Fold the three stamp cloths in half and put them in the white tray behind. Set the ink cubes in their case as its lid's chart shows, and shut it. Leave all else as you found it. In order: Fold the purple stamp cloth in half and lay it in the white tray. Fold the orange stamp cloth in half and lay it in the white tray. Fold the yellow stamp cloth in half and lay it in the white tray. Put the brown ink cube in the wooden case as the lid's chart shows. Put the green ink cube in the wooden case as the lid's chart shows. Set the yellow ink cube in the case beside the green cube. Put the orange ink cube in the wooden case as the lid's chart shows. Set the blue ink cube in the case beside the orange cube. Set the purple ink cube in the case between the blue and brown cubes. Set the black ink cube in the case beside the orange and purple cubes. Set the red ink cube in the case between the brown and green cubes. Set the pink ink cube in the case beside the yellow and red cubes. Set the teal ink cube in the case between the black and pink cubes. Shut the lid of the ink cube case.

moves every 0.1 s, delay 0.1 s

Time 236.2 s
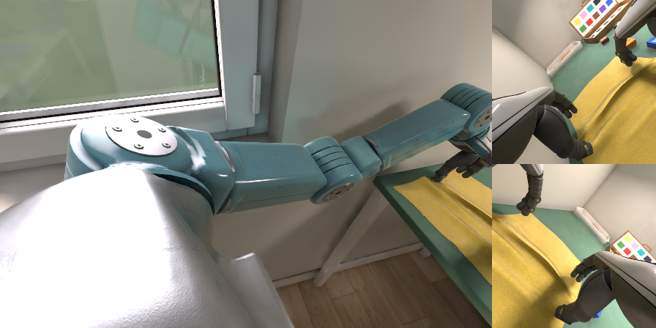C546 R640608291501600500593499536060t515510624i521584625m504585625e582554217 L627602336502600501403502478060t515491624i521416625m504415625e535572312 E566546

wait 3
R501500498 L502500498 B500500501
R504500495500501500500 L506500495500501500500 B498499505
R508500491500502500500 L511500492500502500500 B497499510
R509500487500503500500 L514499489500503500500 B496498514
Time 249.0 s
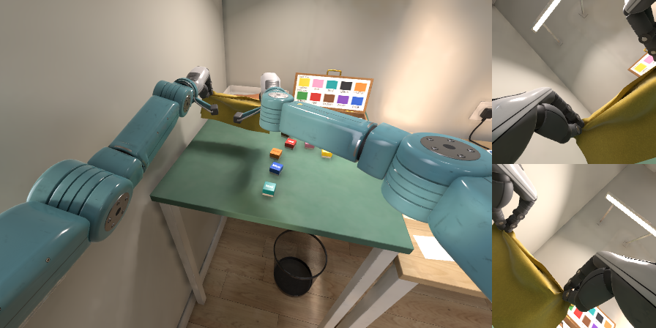C540 R517571407505571570505430571000t516535623i521546624m503543624e561550299 L472571417510572568489569429000t512458623i521453624m504444623e446560298 E500540

B557488498
B561487498
B564486498
B565486498
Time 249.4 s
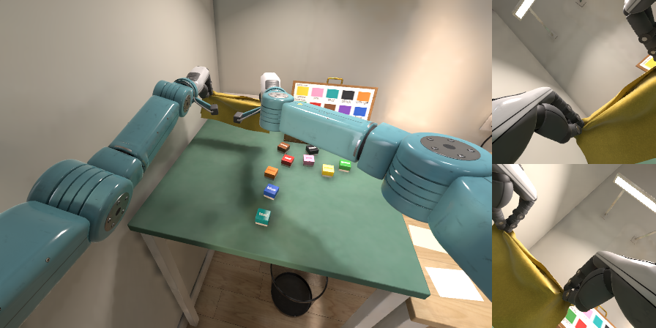C540 R517571407505571570505430571000t516535623i521546624m503543624e560550299 L472571417510572568489569428000t512458623i521453624m504444623e446560298 E500540

B565486498
B564486498
L500500500501500500500 B562487499
B558488499
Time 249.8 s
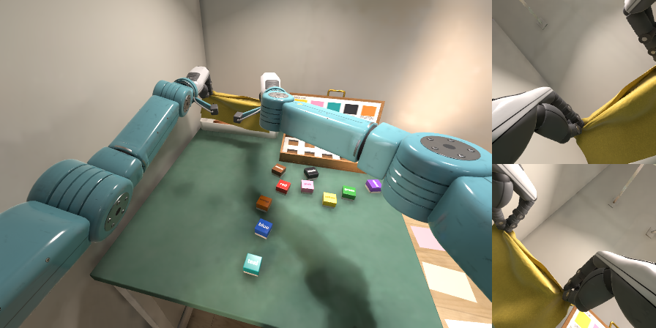C540 R517571407505571570505430571000t516535623i521546624m503543624e561550299 L472571417510572568489569428000t512458623i521453624m504444623e446560298 E500540

B552489498
B546490498
B539492499
B531493500
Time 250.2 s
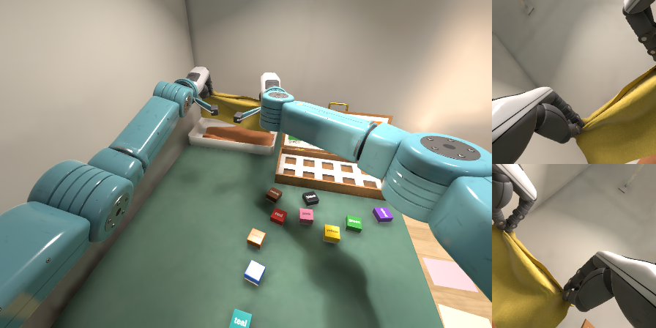C540 R517571407505571570505430571000t516535623i521546624m503543624e560550299 L472571417510572569489569429000t512458623i521453624m504444623e446560297 E500540

B522495500
B512497499
hold
hold
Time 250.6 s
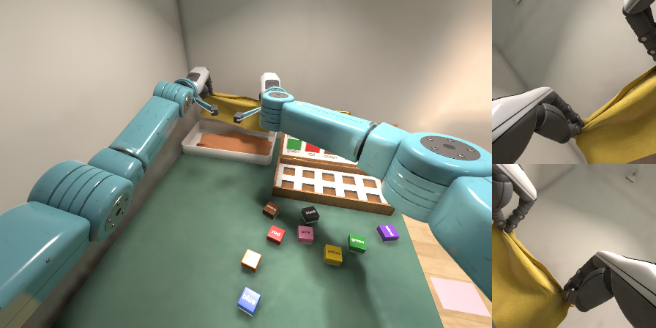C540 R517571407505571570505430571000t516535623i521546624m503543624e560550299 L472571417510572569489569429000t512458623i521453624m504444623e446560297 E500540

hold
hold
hold
hold
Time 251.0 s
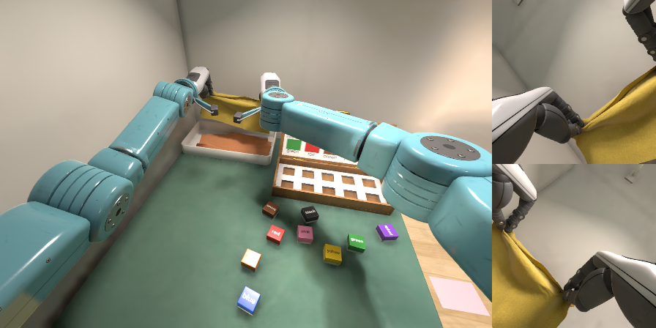C540 R517571407505571570505430571000t516535623i521546624m503543624e560550299 L472571417510572569489570429000t512458623i521453624m504444623e446560298 E500540

hold
hold
hold
hold
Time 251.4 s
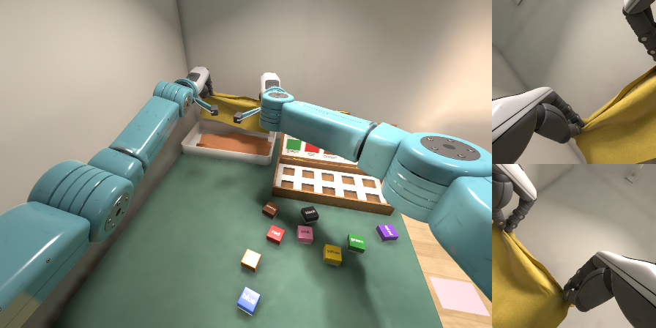C540 R517571407505571570505430571000t516535623i521546624m503543624e560550299 L472571417510572569489570429000t512458623i521453624m504444623e446560298 E500540

hold
hold
hold
hold
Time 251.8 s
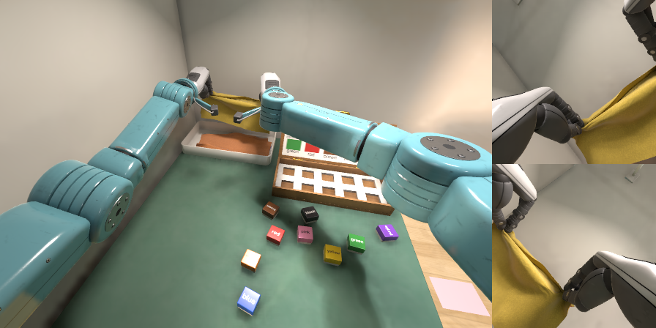C540 R517571407505571570505430571000t516535623i521546624m503543624e560550299 L472571417510572569489570429000t512458623i521453624m504444623e446560298 E500540

hold
hold
hold
hold
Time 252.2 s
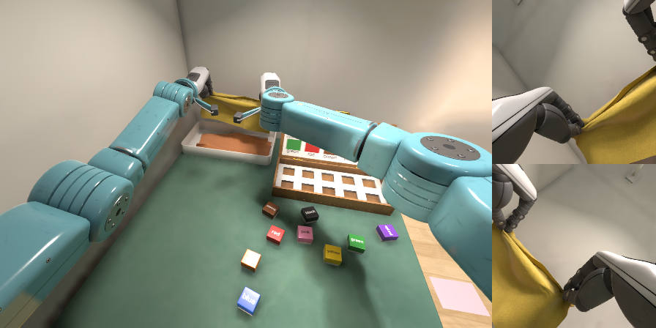C540 R517571407505571570505430571000t516535623i521546624m503543624e560550299 L472571417510572569489570429000t512458623i521453624m504444623e446560298 E500540

hold
hold
hold
hold
